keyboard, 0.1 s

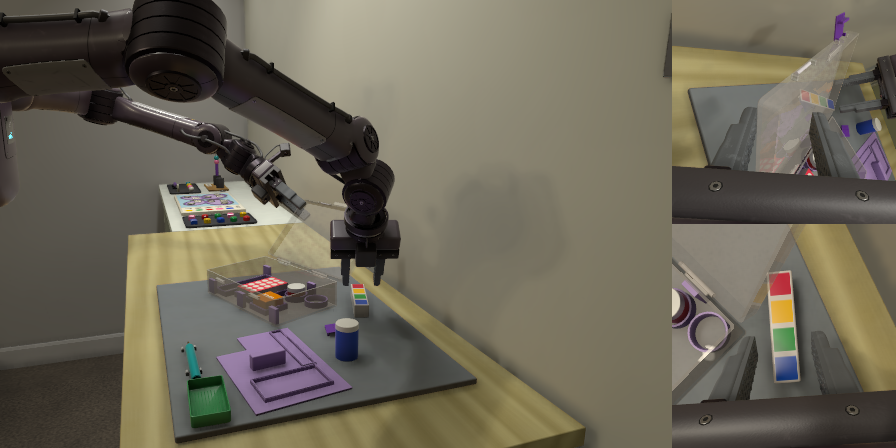R 47 301 896, -1 86 52, 100 0 3, 43. L -73 227 1135, 72 48 -50, -12 -62 -77, 42. Base. Camera 375, 0 22 97, 100 -1 0

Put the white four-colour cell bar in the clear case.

R> f9 w5
